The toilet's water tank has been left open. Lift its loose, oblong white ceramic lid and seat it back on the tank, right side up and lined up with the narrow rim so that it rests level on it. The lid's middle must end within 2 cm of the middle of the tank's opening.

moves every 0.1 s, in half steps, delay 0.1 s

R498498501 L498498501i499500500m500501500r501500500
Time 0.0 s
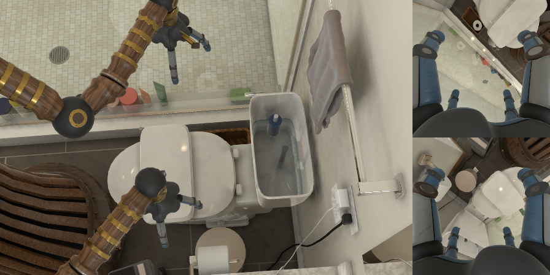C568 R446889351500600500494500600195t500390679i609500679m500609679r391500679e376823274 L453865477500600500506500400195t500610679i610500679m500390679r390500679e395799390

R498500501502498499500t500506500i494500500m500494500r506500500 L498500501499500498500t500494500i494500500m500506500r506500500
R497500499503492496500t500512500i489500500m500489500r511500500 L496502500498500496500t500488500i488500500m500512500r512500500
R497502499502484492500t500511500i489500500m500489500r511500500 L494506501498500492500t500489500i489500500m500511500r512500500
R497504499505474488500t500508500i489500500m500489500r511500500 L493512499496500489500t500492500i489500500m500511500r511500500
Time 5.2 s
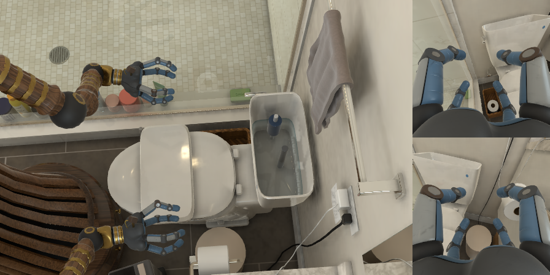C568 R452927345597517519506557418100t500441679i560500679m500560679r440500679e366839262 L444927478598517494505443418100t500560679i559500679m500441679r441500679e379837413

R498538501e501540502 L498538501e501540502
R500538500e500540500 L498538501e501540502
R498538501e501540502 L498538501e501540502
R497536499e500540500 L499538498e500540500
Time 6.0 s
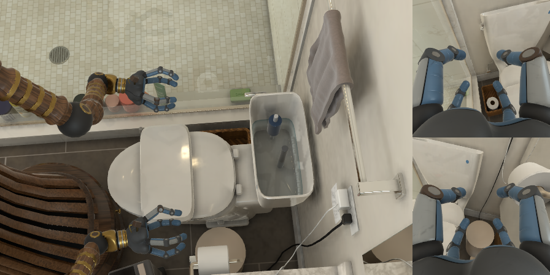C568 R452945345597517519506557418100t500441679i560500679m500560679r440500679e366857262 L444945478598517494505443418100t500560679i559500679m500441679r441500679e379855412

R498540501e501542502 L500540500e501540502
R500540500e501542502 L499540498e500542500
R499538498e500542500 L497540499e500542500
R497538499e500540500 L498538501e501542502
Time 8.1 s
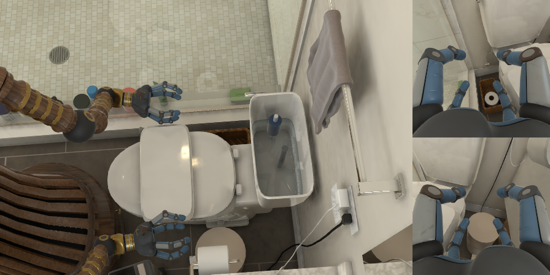C568 R453973347597517519506557418100t500441679i560500679m500560679r440500679e366881270 L445973477598517494505443418100t500560679i559500679m500441679r441500679e374879418

R499526503 L498526496
R498516501 L499514498
R499506498 L498506501
R498502501
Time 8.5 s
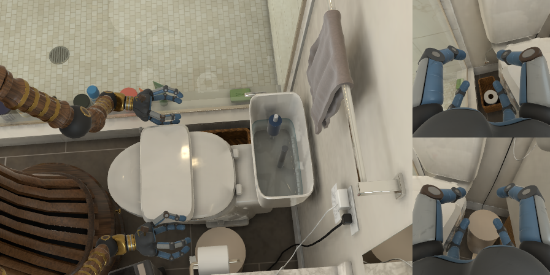C568 R453979348597517519506557418100t500441679i560500679m500560679r440500679e365884276 L445979476598517494505443418100t500560679i559500679m500441679r441500679e371881422

hold
L499498498
R498498501
R498498508 L500498491
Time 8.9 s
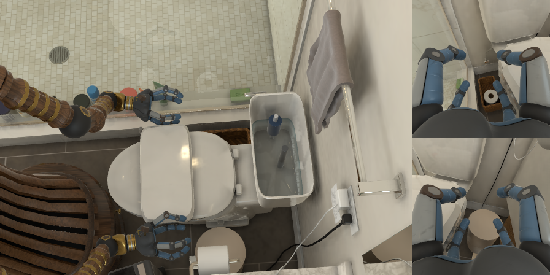C568 R453980348597517519506557418100t500441679i560500679m500560679r440500679e364884276 L445980476598517494505443418100t500560679i559500679m500441679r441500679e370882422

R498498517 L500500484
R497500520 L503498480
R497500520 L500498479
R498498522 L500498479
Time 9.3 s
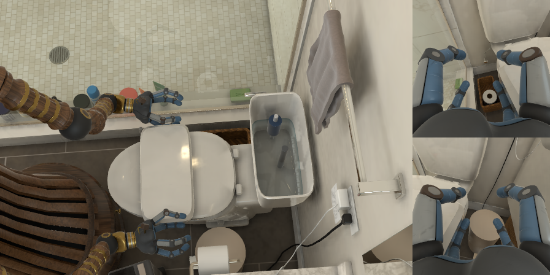C568 R453980351597517519506557418100t500441679i560500679m500560679r441502679e364884278 L445980474598517494505443418100t500560679i559500679m500441679r441499679e371881420

R496496523r499496500 L503498480
R497490520r498494500 L504492482r497505500
R497482515r497494500 L504484486r495506500
R499466514r497493500 L507468487r495507500
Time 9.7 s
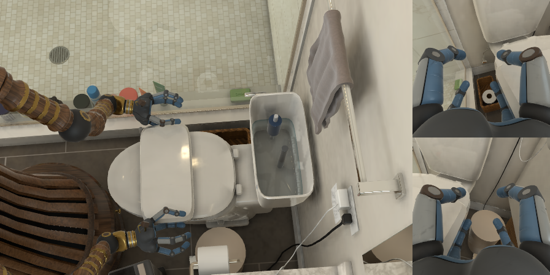C568 R453980352596517521509555417100t500440679i560500679m500560679r442506679e365884278 L445979471598518492503445416100t500560679i559500679m500441679r444492679e371881418

R500450512r498492500e492496477 L509452488r496508500
R501434511 L511434487r498510501
R503420510r503488500 L513420486r502514501
R505404509r506486500 L515404485r505516500e564444438
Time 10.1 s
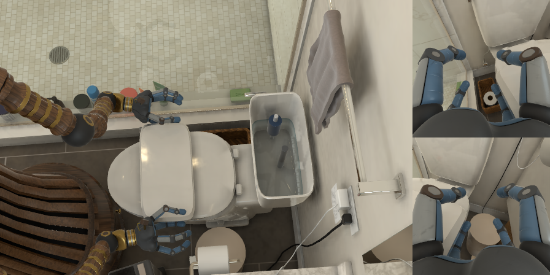C568 R454971353596516521509553416100t500440679i560500679m500560679r434510678e366881271 L445971471598517492502446416100t500560679i559500679m500441679r434489678e375878412

R506392511r507485500 L513392486r506517500e551446426
R506382511r508484500 L516384487r507518500e534450420
R507376512r508483500 L516378487r507519500e535446426
R511370512r508483500 L518372488r507520499e522450424
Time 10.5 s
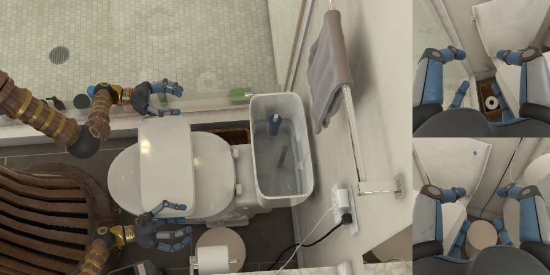C568 R456950352596517521509553416100t500440679i560500679m500560679r437508679e370874258 L447950471598518492503447415100t500560679i559500679m500441679r436491679e383869398

R516366512r507482499 L524368489r506520499e521450427
R521364514r506481499 L530366488r505520499
R528366514r504480498e511478478 L537368489r504521499
R541370516r503480498e514480488 L550372491r502522499
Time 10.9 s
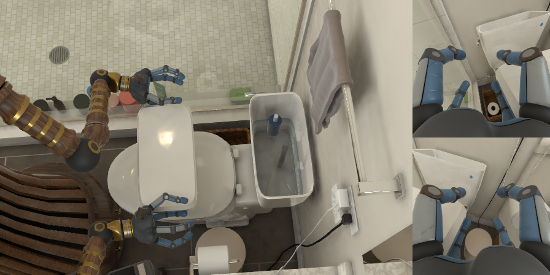C568 R460924352596517521509553416100t500440679i560500679m500560679r442504679e374864246 L451924471598518492503447415100t500560679i559500679m500441679r442495679e386861385

R554376519r502480498e523482496 L561378491r501523498
R570386519r500481499e532482508 L579390493r500523498
R584400520r499481499e539484517 L595402494r499523498
R598420524r498482499e548486529 L608420493r497523499
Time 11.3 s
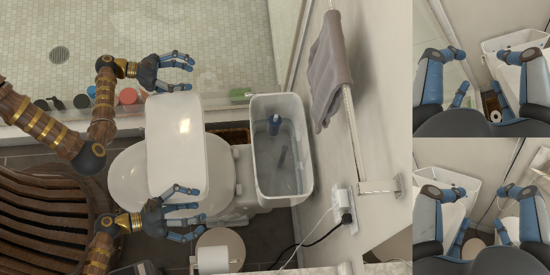C568 R473900352596517521509553415100t500440679i560500679m500560679r444500678e380856242 L464900471598518492503447415100t500560679i559500679m500441679r444498678e394850380

R607438525r497482499e553486539 L618440495488494500500r496523499
R614454524r496482499e555486547 L625456495
R616470525e555490554 L629470493r495523498
R618484524r496482500 L629484493
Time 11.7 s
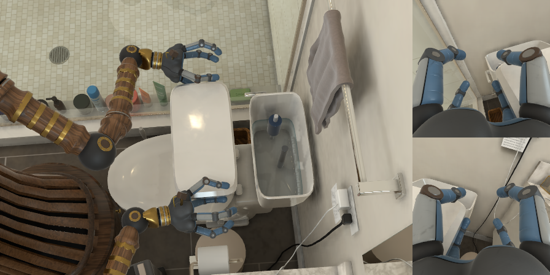C568 R497889354597516520509553415100t500440679i560500679m500560679r444500678e392849246 L489889473598517492502447415100t500560679i559500679m500441679r444499679e402841383

R618492524r496482500 L630492492r495523498
R616500525r496483500 L628500492e538460541
R615506526r496482499 L625506491r496523499e539464550
R607510525 L618508490e533474555
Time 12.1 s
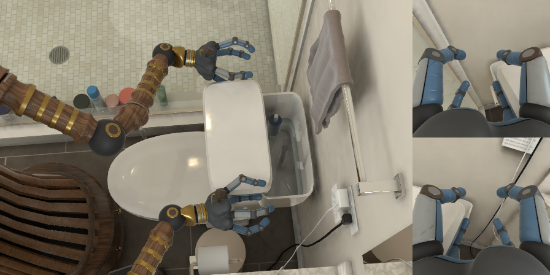C568 R525890355597516520509553415100t500440679i560500679m500560679r442500679e404845257 L516890475598516493503447415100t500560679i559500679m500441679r441499678e409837392

R596512525 L608510489r496524499e526480561
R581512524r496483499 L593508486e522482561
R567510523 L578506484r497524498
R553506521 L564504483
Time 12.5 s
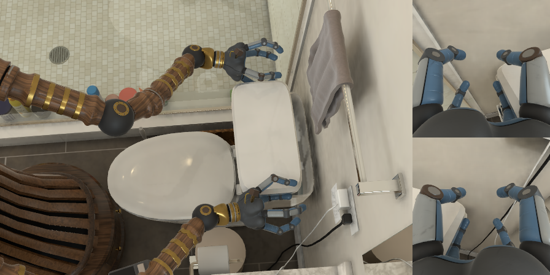C568 R549895357597516520509553415100t500440679i560500679m500560679r440500679e412843273 L540896477599516494503447415100t500560679i559500679m500441679r439499679e413836407

R539502522 L551498481r498524498
R525496521 L535494481
R512492518r498482499 L522490479
R503488519 L513486477
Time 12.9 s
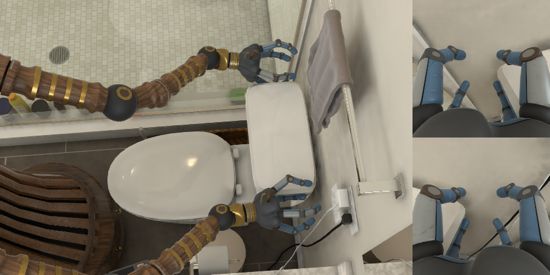C568 R559899357597516520509553415100t500440679i560500679m500560679r440500679e416843284 L550900478599516494504447415100t500560679i559500679m500441679r439501679e414836418

R498486517 Lr499523498
hold
Lr499522498
L505486479
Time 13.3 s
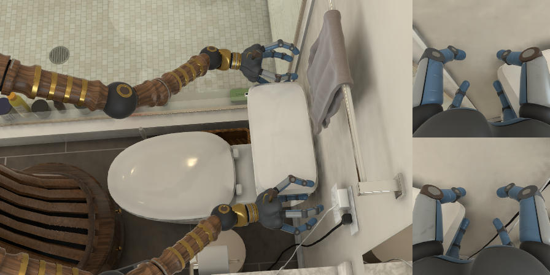C568 R560900357597516520508553416100t500440679i560500679m500560679r440500679e416843285 L551900478598516494504447415100t500560679i559500679m500441679r440501679e415836419

R496498518 L506498478
R498512517 L507512480
R498516517r497483499 L506514481
R497510515 L504508482
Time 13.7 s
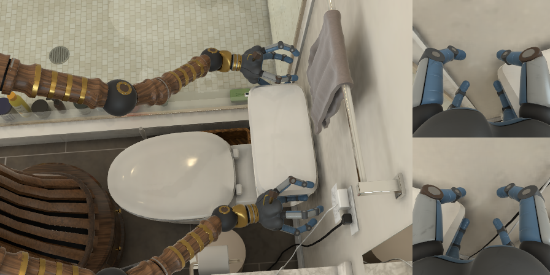C568 R561903357597516520508553416100t500440679i560500679m500560679r440500679e416844287 L552904478598516494504447415100t500560679i559500679m500441679r440501679e414838422

R495504512 L504502482r499521498
R494502510r498483499 L502498483
R494498510 L501496486
R496498509 L502496487r500519499
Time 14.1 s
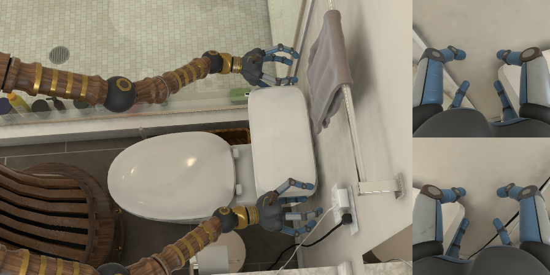C568 R561907357597516519508553416100t500440679i560500679m500560679r440499679e416846290 L552907479599516494504447415100t500560679i559500679m500441679r439502679e413840426

R496498509 L502498487
R496500509r498486499 L502500487r501516499
R496502509r498488500 L502500487
R496504509 L502500487
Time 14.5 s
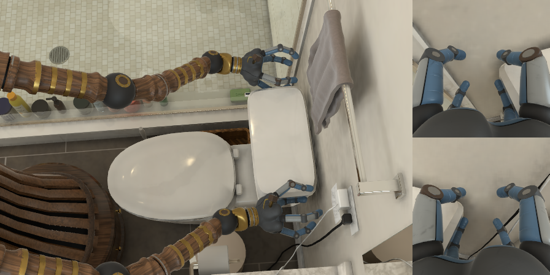C568 R561909356597516520508554416100t500440679i560500679m500560679r440495679e415846291 L552909479598516494504446416100t500560679i559500679m500441679r441506679e412841429

R496504509r497490499 L501502490r499513498
R498502508r499491499 L500502491
R497500506
Rr498492499 Lr497507499
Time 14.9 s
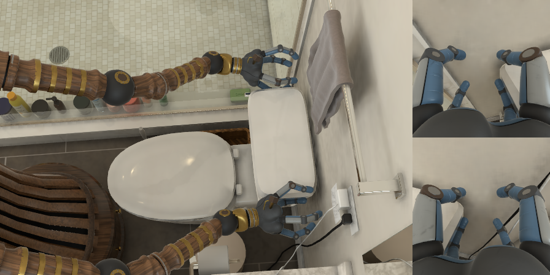C568 R561911356597517519507555417100t500440679i560500679m500560679r441495679e415847294 L552911480598517494504445417100t500560679i559500679m500441679r443508678e411842432

Rr497493500 Lr496506500
Rr497494500 Lr495504500
Rr496495500 L500496491r494504500
R496494505 L500496496r494506500
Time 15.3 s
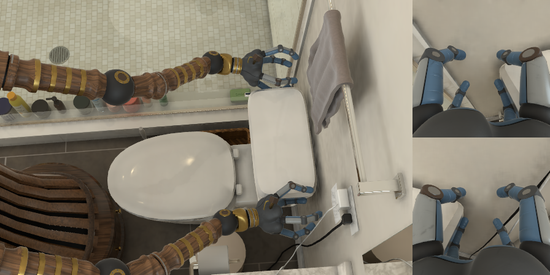C568 R561912356597517519506556417100t500440679i560500679m500560679r441495679e415847294 L552911480598517494504444417100t500560679i559500679m500441679r443506678e411842433

R497494499r496496500 L498496501r493505500
R494492494r496497500 L496494505
R492490490r497498500 L492490507r494500501
R486480492 L487480505r496498501
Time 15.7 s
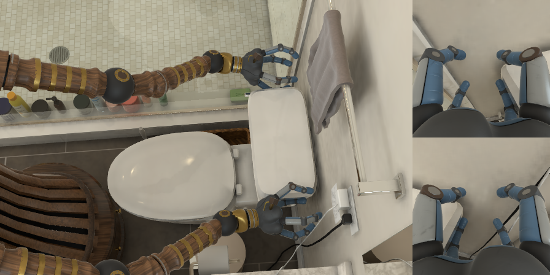C568 R561911355597517519506556418100t500440679i560500679m500560679r438494679e415847293 L553911481598517494505443418100t500560679i559500679m500441679r438509678e411842434

R480468493r501500500 L480468502r499496501e512484468
R471450493r502500500 L470450498r501496500
R460434497r503500500 L459434495r503499500
R449426498 L449426494r502498500
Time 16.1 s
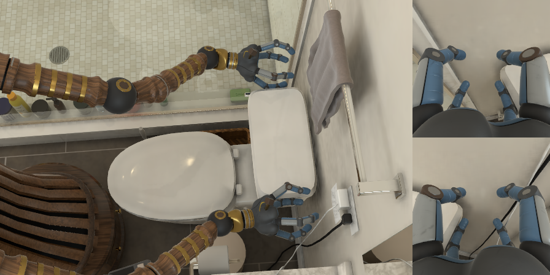C568 R556904353597517518506557418100t500440679i560500679m500560679r439497679e413847283 L547904481598517494505443418100t500560679i559500679m500441679r437504679e414839424

R440424499r501501500 L440424494r503498500
R429426500t500495500i505500500m500505500r496503500 L432426492t500505499i505500500m500495500r497497499e501474427
R422430504t500489500i510500500m500510500r491503500 L424432487t500511499i511500500m500489500r491498499e497472428
R417440507t500485500i515500500m500515500r485502500 L418440483t500515500i516500500m500484500r486499500
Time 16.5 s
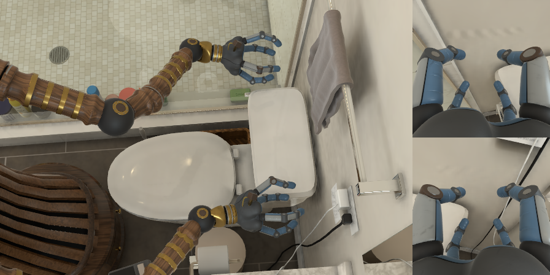C568 R542888353597518519505557418105t500438679i562500679m500562679r437499679e410843266 L533888479598517494505443418105t500563679i562500679m500438679r437501679e414833405

R410450511t500483500i517500500m500517500r483500500 L412450480t500516500i518500500m500482500r483499500
R406460513t500483500i518500500m500518500r482500500 L409460479t500517500i518500500m500482500r482500500
R405468513t500483500i518500500m500518500r482500500 L408468478t500517500i518500500m500482500r482500500e480498447
R415476512t500483500i518500500m500518500r482500500 L420478480t500516501i517500500m500482500r482500500
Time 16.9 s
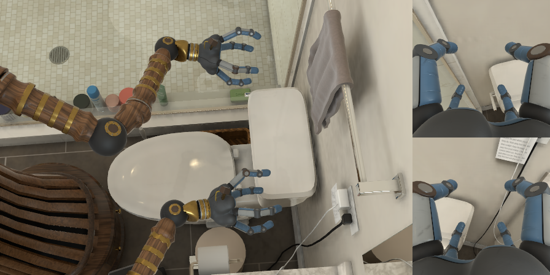C568 R522878355597518519506557418148t500416679i583500679m500583679r417500679e405841255 L514878474598518494505443418149t500584679i584500679m500416679r416500679e411830389

R440486510t500485500i518500500m500518500r483500500 L444484485t500517500i517500500m500483500r483500500
R467492507t500483499i517500499m500518499r483500499 L467492493t500515500i517500499m500483499r483500499
R486498503t500489499i512500499 L486498499t500508500
Rt500495500 Lt500505500i506500500m500494500
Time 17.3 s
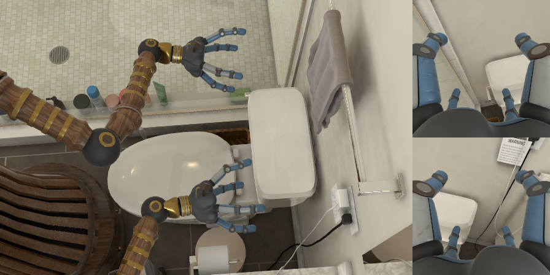C568 R511875357597517519506557418194t500393679i607500679m500607679r394500679e401843251 L503875471598517494505443418193t500606679i607500679m500393679r393500679e407830381

Rt500499500
Lt500502500
hold
hold
R496496502 L497498504
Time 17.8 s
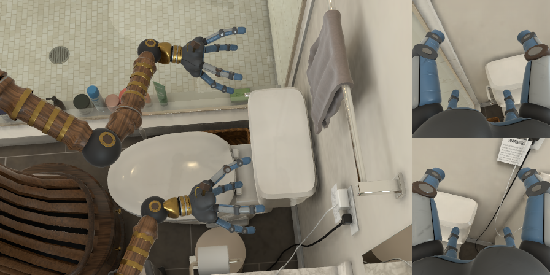C568 R511876357597517519506557418195t500390679i610500678m500610678r391500678e401843250 L503876471598517494505443418195t500610679i610500679m500390679r390500678e407830381

hold
L496498502
hold
hold
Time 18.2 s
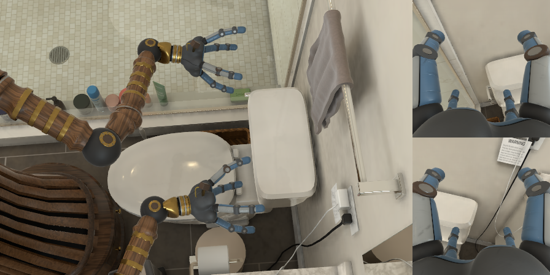C568 R510875357597517519506557418195t500390679i610500678m500610678r391500678e401843250 L503876472598517494505443418195t500610679i610500679m500390679r390500678e407830381

hold
L498498501
hold
hold
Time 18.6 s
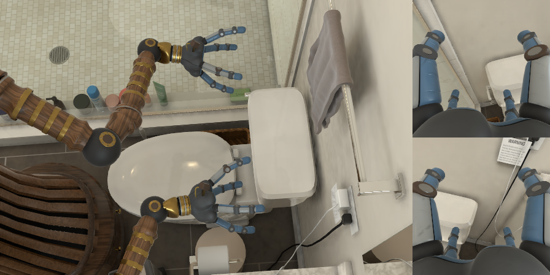C568 R510875357597517519506557418195t500390679i610500678m500610678r391500678e401843250 L503876472598517494505443418195t500610679i610500679m500390679r390500678e407830381

hold
hold
hold
hold
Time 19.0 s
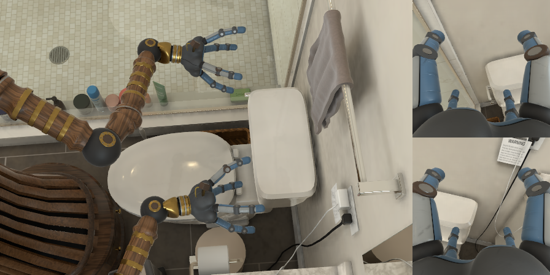C568 R510875357597517519506557418195t500390679i610500678m500610678r391500678e401843250 L503876472598517494505443418195t500610679i610500679m500390679r390500678e407830381

done
